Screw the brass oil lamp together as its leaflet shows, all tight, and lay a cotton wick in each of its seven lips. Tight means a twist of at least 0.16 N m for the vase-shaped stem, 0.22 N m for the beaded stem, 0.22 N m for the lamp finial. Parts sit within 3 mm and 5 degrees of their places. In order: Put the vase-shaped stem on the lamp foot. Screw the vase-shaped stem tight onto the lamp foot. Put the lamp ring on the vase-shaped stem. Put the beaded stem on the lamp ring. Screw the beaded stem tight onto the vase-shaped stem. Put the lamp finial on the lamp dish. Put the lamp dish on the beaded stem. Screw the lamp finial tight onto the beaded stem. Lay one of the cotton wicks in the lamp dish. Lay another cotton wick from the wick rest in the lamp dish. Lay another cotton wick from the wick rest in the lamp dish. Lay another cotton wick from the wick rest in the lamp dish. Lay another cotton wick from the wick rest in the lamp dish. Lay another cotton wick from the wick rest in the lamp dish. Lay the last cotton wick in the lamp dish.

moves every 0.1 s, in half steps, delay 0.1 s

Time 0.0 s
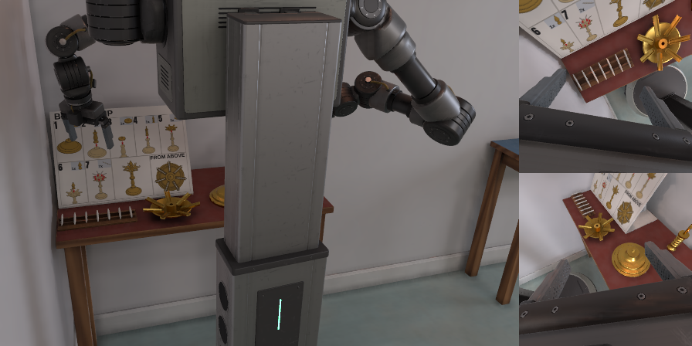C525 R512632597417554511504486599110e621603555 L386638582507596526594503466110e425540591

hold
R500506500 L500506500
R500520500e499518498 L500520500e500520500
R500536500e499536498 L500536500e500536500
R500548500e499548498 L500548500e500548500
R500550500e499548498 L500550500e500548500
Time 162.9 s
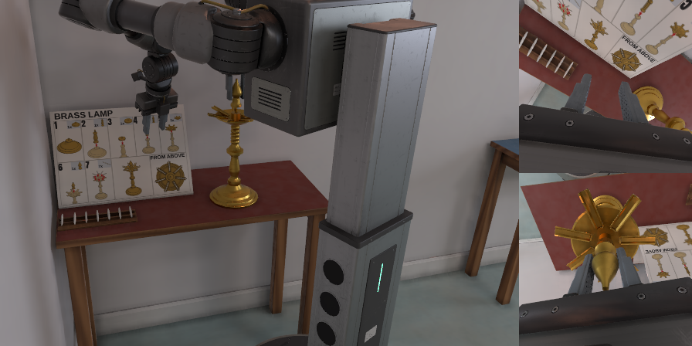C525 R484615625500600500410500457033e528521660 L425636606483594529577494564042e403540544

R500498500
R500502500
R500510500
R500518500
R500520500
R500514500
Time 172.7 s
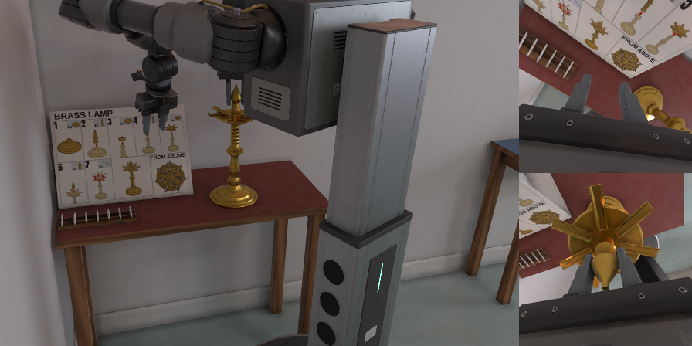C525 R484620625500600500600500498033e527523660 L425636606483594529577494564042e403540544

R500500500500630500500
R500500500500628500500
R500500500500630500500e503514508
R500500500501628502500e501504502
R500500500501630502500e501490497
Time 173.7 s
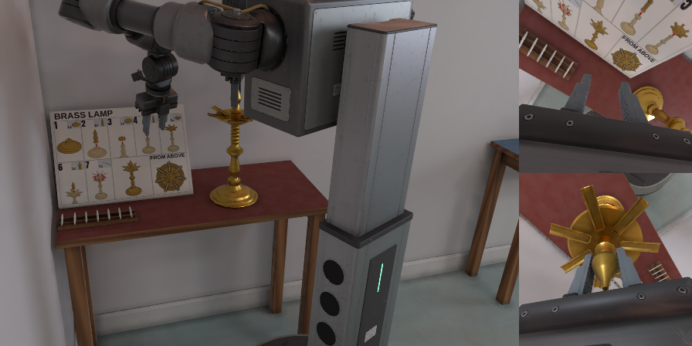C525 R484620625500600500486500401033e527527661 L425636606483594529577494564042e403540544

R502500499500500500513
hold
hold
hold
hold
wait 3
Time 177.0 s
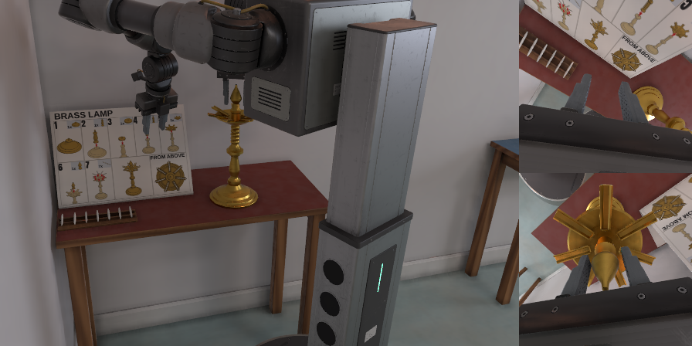C525 R484620625500600500400500496046e524509650 L425636606483594529577494564042e403540544

R500498500500420500500
hold
R500500500500494500500
hold
hold
hold
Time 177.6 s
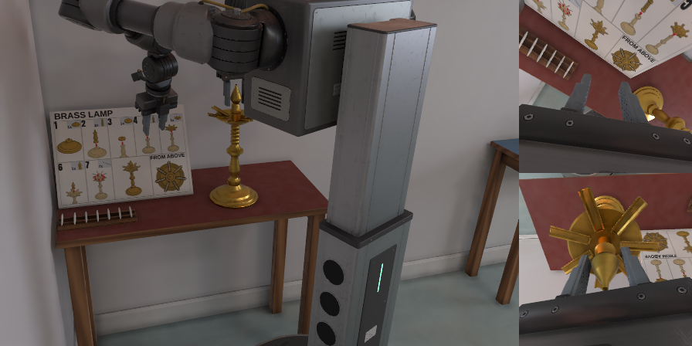C525 R484620625500600500413500451046e524507649 L425636606483594529577494564042e403540544

R500500500500500500460
R500500500500500500460
R501500502500500500460
hold
R500500500500500500467
hold
R500500500500508500500
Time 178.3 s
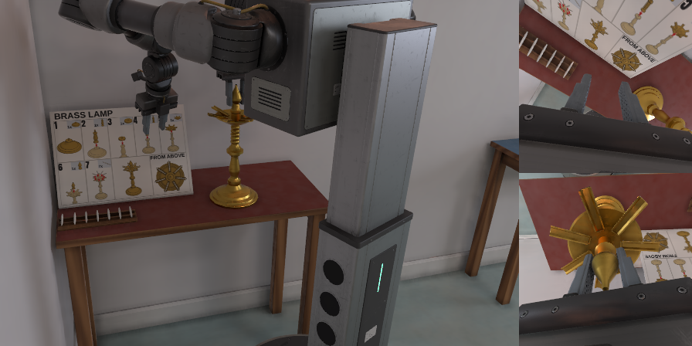C525 R484620625500600500413500451033e524507649 L425636606483594529577494564042e403540544

R500500500500548500500
R500500500500594500500
R500500500500624500500e505512513
R500500500500628500500
R500500500500628500500
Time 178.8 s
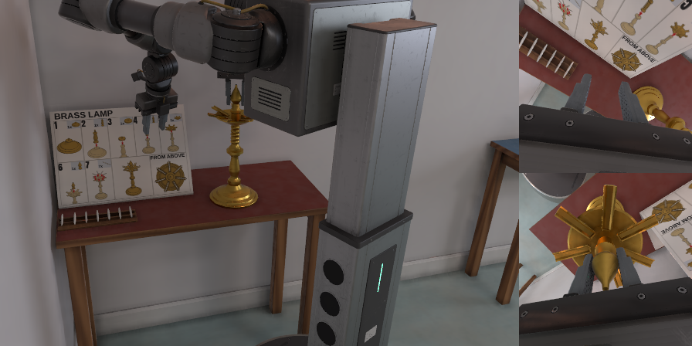C525 R484620625500600500401500513033e524509651 L425636606483594529577494564042e403540544

R500500500500630500500
R500500500500628500500e505516513
R502500499500630500500
R502500499500628500500
R500500500500628500500e505516515
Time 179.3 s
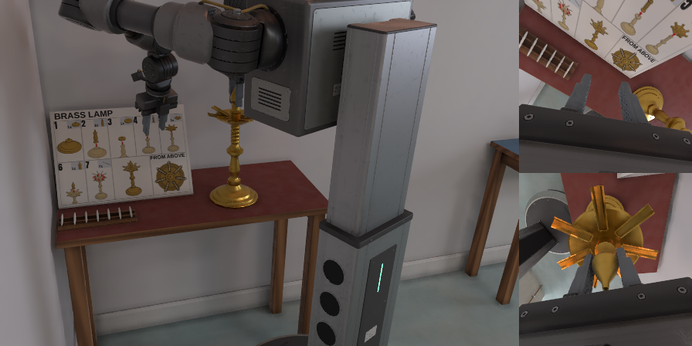C525 R484620625500600500466500594033e525514654 L425636606483594529577494564042e403540544

R500500500500630500500
R502500499500630500500
R502500499500630500500e504518511
R500500500500628500500
R499500498500628500500
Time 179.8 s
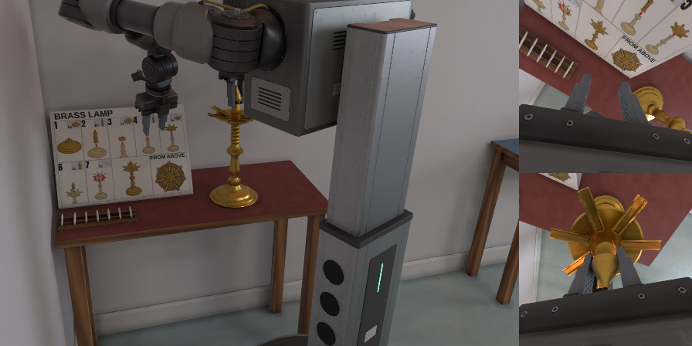C525 R484620625500600500569500572033e526519657 L425636606483594529577494564042e403540544

R501500497500628500500e503516509
R502500499501630502500
R499500498500630500500
R499500498500630500500
R499500498500628500500e503514509
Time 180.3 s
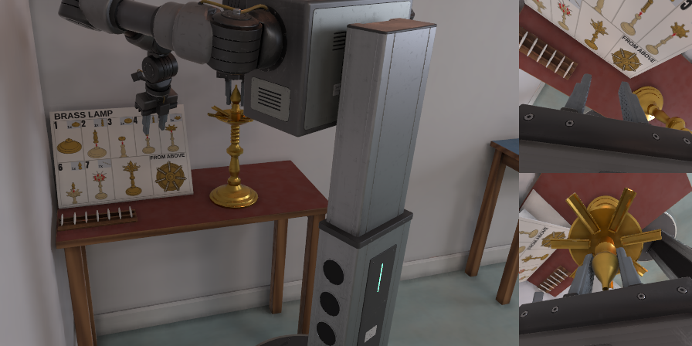C525 R484620625500600500592500461033e527524660 L425636606483594529577494564042e403540544

R500500500500628500500
R499500498500628500500
R499500498500630500500e503516508
R500500500500622500500e499492496
R500500500501580502500
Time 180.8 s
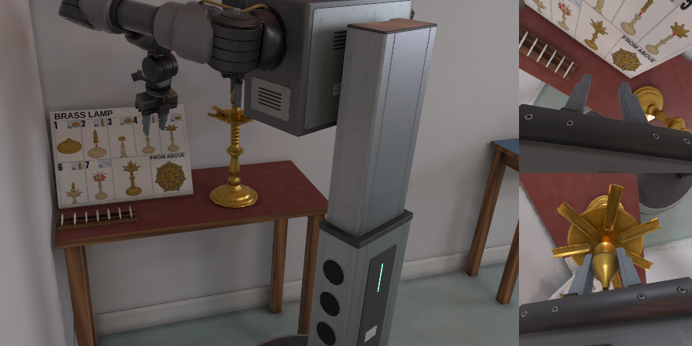C525 R484620625501600500518500402033e527528661 L425636606483594529577494564042e403540544

R500500500501534502500
hold
R500500500500500500500
hold
R500500500500500500513
hold
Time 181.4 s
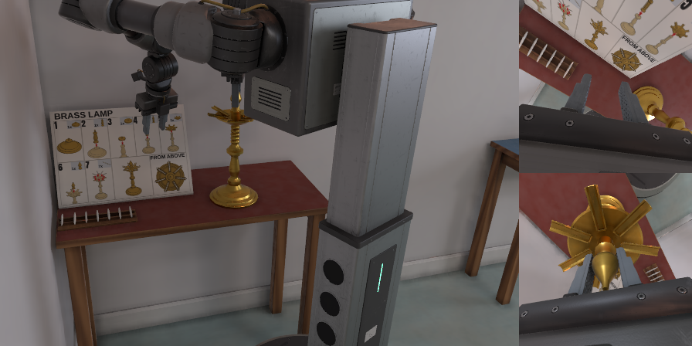C525 R484620625500600500493500400033e527526661 L425636606483594529577494564042e403540544

hold
hold
R500498500500474500500e498490494
R499498498500428500500
R501500497500390500500
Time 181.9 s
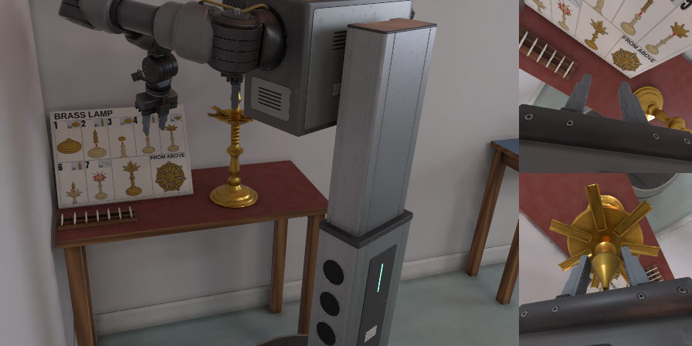C525 R484620625500600500505500400046e527525660 L425636606483594529577494564042e403540544

R501500497500376500500e497482491
R500500500500372500500
R501498502500372500500
R501500502500374500500e496482489
R500500500501374502500
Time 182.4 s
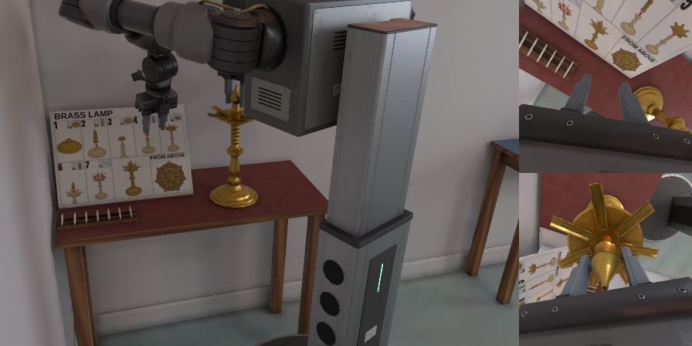C525 R484620625500600500584499446046e526521659 L425636606483594529577494564042e403540544

R500500500501372502500
R502500499500372500500e495480487
R500498500500372500500
R500498500500374500500
R500500500500374500500
